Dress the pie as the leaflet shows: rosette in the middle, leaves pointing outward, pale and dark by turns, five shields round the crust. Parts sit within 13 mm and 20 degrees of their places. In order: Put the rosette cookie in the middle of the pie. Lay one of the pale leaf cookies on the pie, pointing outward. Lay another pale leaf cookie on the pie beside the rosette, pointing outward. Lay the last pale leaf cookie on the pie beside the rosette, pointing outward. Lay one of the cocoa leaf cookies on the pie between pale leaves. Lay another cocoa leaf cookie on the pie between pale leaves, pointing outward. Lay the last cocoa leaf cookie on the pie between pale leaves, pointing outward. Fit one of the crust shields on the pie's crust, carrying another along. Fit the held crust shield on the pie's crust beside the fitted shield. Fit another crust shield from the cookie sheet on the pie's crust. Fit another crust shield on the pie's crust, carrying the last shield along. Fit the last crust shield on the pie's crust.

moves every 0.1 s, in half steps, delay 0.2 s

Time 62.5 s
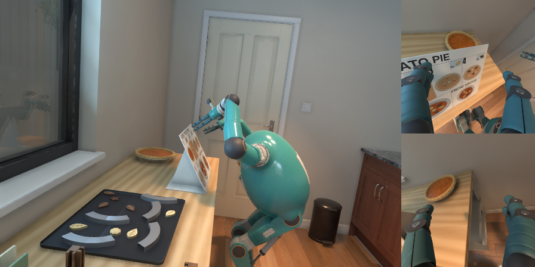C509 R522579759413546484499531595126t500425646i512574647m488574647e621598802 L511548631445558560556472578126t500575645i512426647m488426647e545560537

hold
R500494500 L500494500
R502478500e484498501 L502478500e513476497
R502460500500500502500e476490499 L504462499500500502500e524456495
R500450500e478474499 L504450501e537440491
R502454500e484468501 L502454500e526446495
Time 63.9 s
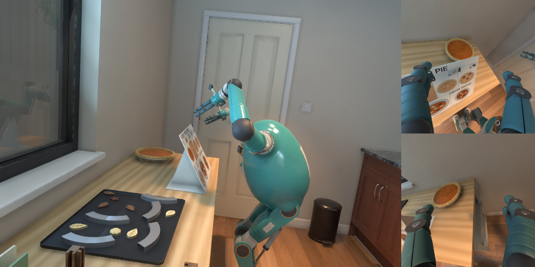C509 R522560759412545484499531595126t500425646i512574647m488574647e615587801 L511529631445558560556472578126t500575645i512426647m488426647e550540536

hold
hold
E500521
hold
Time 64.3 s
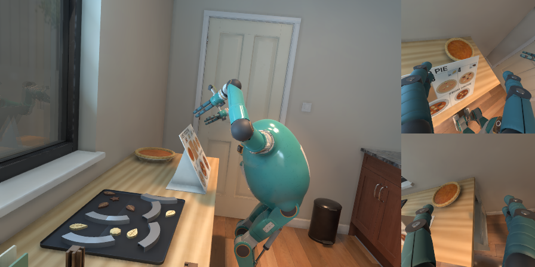C509 R522561759412546484499531595126t500425646i512574647m488574647e615587801 L511530631445558560556472578126t500575645i512426647m488426647e550540536

hold
hold
hold
hold
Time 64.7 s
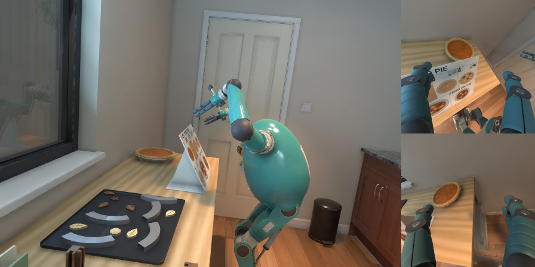C509 R522561759412546484499531595126t500425646i512574647m488574647e615587801 L511530631445558560556472578126t500575645i512426647m488426647e550540536

R502496500 L500496498
R502480500e498488500 L504480499e500486500
R504460499500500502500e498470498 L506460499502500502500e502468500
R504446499501500504500e502456498 L506446499e502456502
R502446500e502450498 L504446499500500502500e497458505
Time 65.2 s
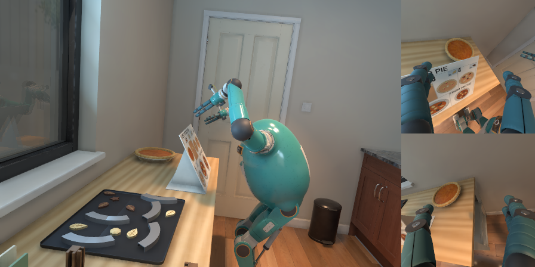C509 R522560759413546484499531595126t500425646i512574647m488574647e614586801 L511529631445558560556472578126t500575645i512426647m488426647e549539536

R502450500e504450499 L504450501e497460505
R500460500e509454496 L500460500e503464503
R498470500e513458495 L496470499e506468501
R496480501498500498500e518462494 L494480501500500498500e508474500
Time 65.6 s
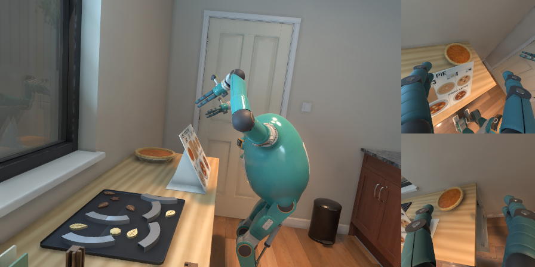C509 R523546759411544484498530595126t500425646i512574647m488574647e615575801 L513516631444557561557473577126t500575645i512426647m488426647e549529537

R493502503499500496500e515476495 L489500502499500496500e502488500
Re509492498 L491508502e498500502
R498508500
hold
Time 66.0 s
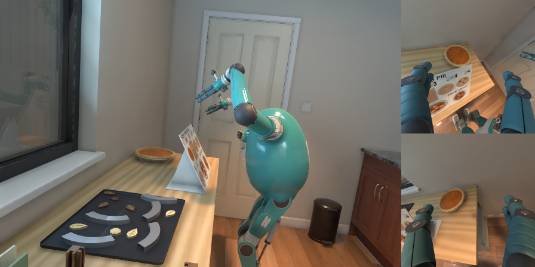C509 R522542759412545484499531595126t500425646i512574647m488574647e618567799 L512511631445558561557472578126t500575645i512426647m488426647e551524537

L502496498
hold
hold
hold
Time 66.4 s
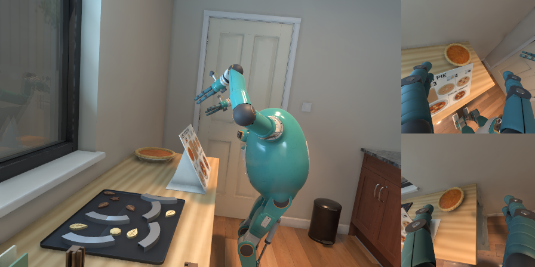C509 R522544759412546484499531595126t500425646i512574647m488574647e618567799 L511513631446558560556472578126t500575645i512426647m488426647e550525537

hold
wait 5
R468478497502492498500t500503500i500497500m500497500 L464516498491490496500t500497500i500504500m500504500
R436460493505486495500t500512500i500489500m500489500 L427534495484482490500t500488500i500512500m500512500
R424458490508486491500i500488500m500488500 L415540496482482490500t500488500i500512500m500512500
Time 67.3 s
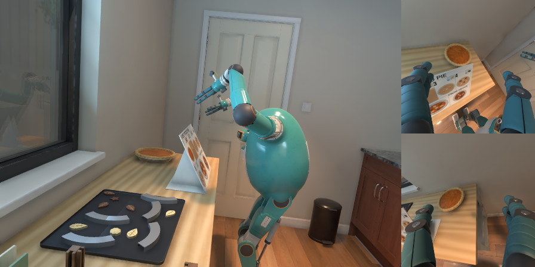C509 R521543759413546483498531595126t500425646i512574647m488574647e618567799 L510513631445559559555472579126t500575645i512426647m488426647e550524537

R429462487508488491500t500510499i500489499m500489499e448406503 L419538495481482492500t500490500i500511500m500511500
R438466485508494490500t500507499i500490499m500490499e444416496 L432530494483484492500t500493500i500511500m500511500
R446474484509498488500t500506500i500489500m500489500e429442489 L440526495487486495500t500494500i500511500m500511500
R450482485511500486500t500506500i500488500m500488500e416466482 L442526496487486495500t500495500i500511500m500511500
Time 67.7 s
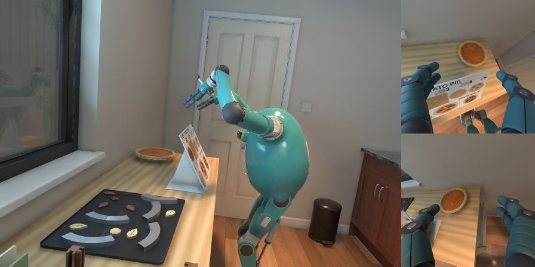C509 R506534756418552478491526596104t500438646i512559647m488559647e608548802 L492522630443571542542481589104t500562646i512440647m488440647e540525545

R449488481512502484500t500506500i500488497m500488497e409478477 L437528497485484495500t500494500i500511500m500511500
R450492477515504479500t500508500i500488493m500488493 L425534496483482492500t500493500i500511500m500511500
R450502475518506475500t500508500i500487486m500487486 L413542494480480490500t500492500i500511500m500511500
R453506472520508476500t500509499i500488487m500488487 L409540493479480492500t500491500i500512500m500512500
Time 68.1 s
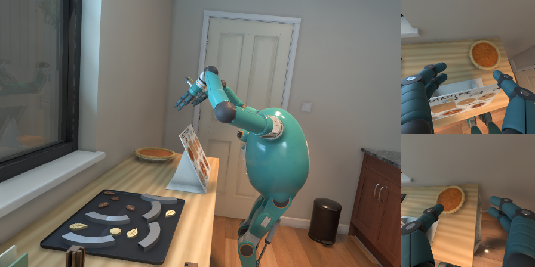C509 R494531753425564483494519598081t500446645i512544645m488544645e590538798 L478528628443578527530489595083t500555646i512454647m488454647e532525552

R459514473520508476500t500509494i500496493m500496493 L423534496483482494500t500491500i500511500m500511500
R462522476520504474500t500509491i500496497m500496497 L460520498490490498500t500491500i500505500m500505500
R470522479517502477500t500510488 L490504498t500491500i500504500m500504500
R486512487511502488500t500512493i500499499m500499499 Lt500489500
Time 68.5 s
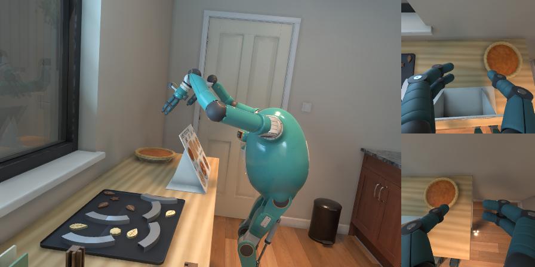C509 R485534747439579497501505600057t500457642i512532632m488532632e569533788 L461537627446584508517501599060t500544646i512467647m488467647e524526564

Rt500499500i500499499m500499499 L502498500500500500500t500497499i500505499m500505499
Rt500499499 Lt500498500i500501500m500501500
R500502502t500501496 L500500502t500496499i500503499m500503499
Rt500505495 Lt500488498i500507499m500507499
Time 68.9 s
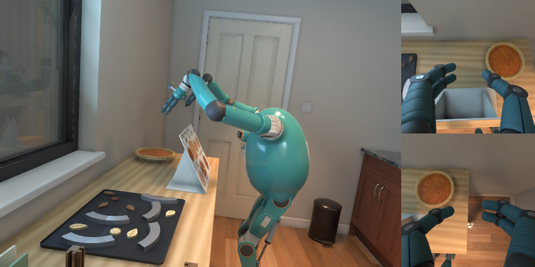C509 R482537745446584503502498600047t500465635i512530631m488530631e561530781 L461537626446584508517502599047t500535646i512471647m488471647e523526565

Rt500504498i500496499m500496499 Lt500497500i500499500m500499500
R500498498t500498501i500499500m500499500
Rt500501499i500501500m500501500 L498498500
hold
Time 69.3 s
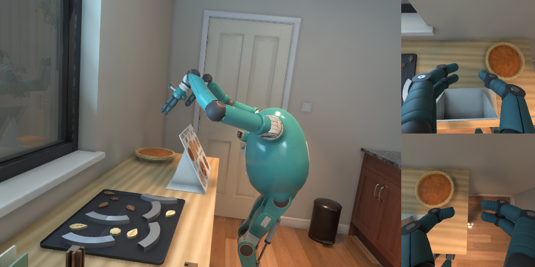C509 R482537745446584503502498600042t500469630i512528630m488528630e561530781 L461537626446584508517502599038t500529645i512473646m488473646e523526565

L500500500
hold
hold
R500500500 B500502502
B500506506
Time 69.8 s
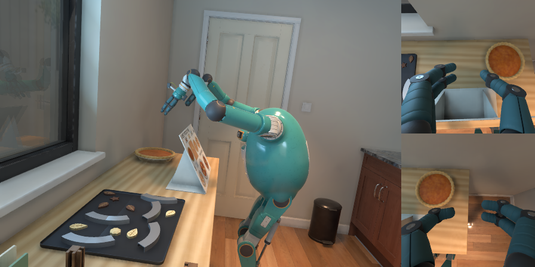C509 R482537745446584503502498600043t500469629i512530630m488530630e561530781 L460537626446584508517502599043t500531646i512470646m488470646e523526565

B501512512
B501518517
B501523522
R499500496 B502527526
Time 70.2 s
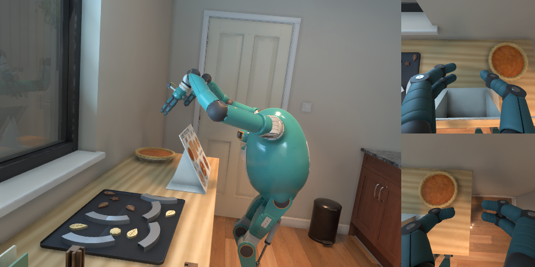C509 R480537740446584502500498600043t500470629i512530630m488530630e559530778 L461537622446584506515502599044t500531646i512470646m488470646e524526561

B502530530
B502533532
B501534534
B501535535
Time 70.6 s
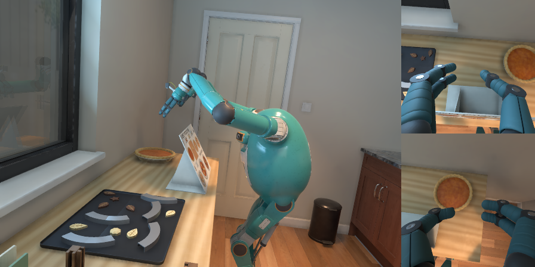C509 R470537714446584497491498600043t500470629i512530630m488530630e547530762 L462537594446584502506502600044t500531646i512470646m488470646e530526543

B502535535
B502534533
B501531531
B501528528
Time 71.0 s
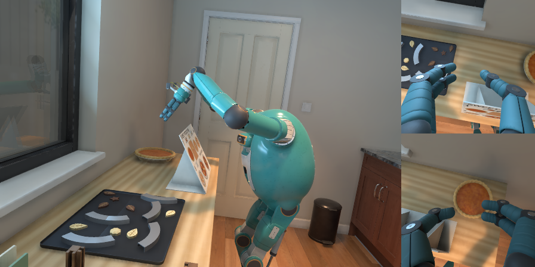C509 R463537687446584492482498598043t500470629i512530630m488530630e533530739 L466537567446584497496502600044t500531646i512470646m488470646e540526519

B501524524
B501520520
B501515515
B501510510
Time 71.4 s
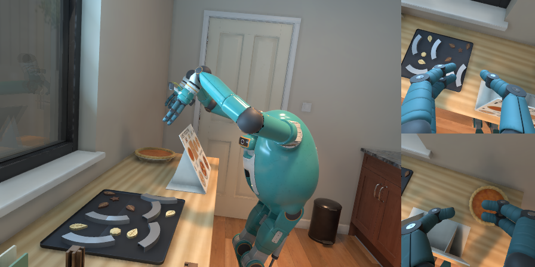C509 R458537658447584487473498596043t500470629i512530630m488530630e524530719 L473537539446584492487502599044t500531646i512470646m488470646e550526501

hold
B501503503
B503507508
B506514515
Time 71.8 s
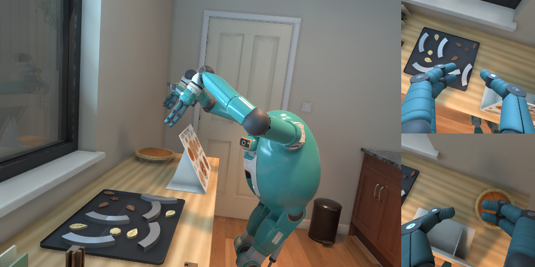C509 R457537651448584486470498595043t500470629i512530630m488530630e521530711 L475537532446584490484502599044t500531646i512470646m488470646e554526494

B508520521
B510526526
B512530530
B513532534
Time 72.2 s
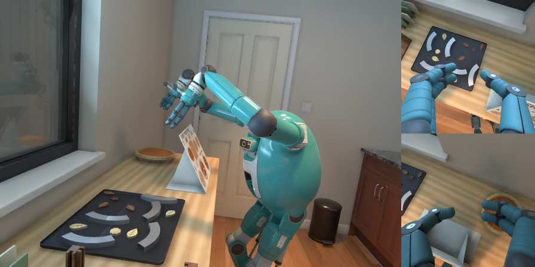C509 R454537636449584483465498594043t500470629i512530630m488530630e516530702 L477537519447584487479502598044t500531646i512470646m488470646e557526486

B513534536
B513535537
B513535536
B513533535
